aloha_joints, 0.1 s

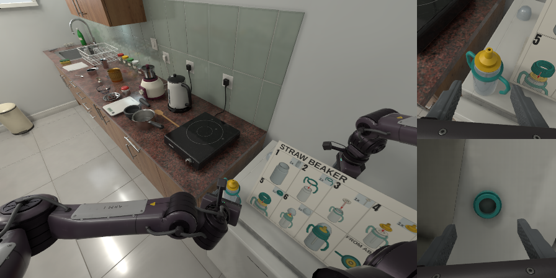R joints -27 103 -4 81 -61 17 -140, 366 -609 123, -1 1 -100, 75 -67 -1, 80. L joints 67 13 -100 113 -32 -63 -69, 394 -165 155, 60 -47 -65, -62 -78 0, 64. Torso joints 833. Base. Camera 135 -27 699, 70 -19 -68, -27 -96 0
[1.162, 0.228, -1.739, 1.964, -0.560, -1.103, -1.201, 0.58, -0.469, 1.804, -0.068, 1.409, -1.060, 0.296, -2.451, 0.72, 0.833, 0.000, 0.000, 0.000]

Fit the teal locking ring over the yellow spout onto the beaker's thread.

[1.163, 0.230, -1.741, 1.965, -0.557, -1.101, -1.202, 0.58, -0.739, 1.868, 0.015, 1.379, -0.863, 0.349, -2.359, 0.72, 0.833, 0.000, 0.000, 0.000]
